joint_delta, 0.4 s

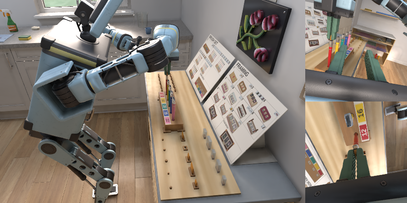R joints 137 1 -98 80 -69 86 -13, 472 66 1039, 0 1 -100, -100 1 0, 5. L joints 75 93 -68 137 14 34 -120, 356 195 1066, 25 -97 4, -97 -25 1, 36. Torso joints 410. Base. Camera 318 -989 1559, 6 83 -55, 100 -9 -2

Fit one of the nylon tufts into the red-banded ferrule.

R486500491504489488501495 L500497501497498500503500 B500500500
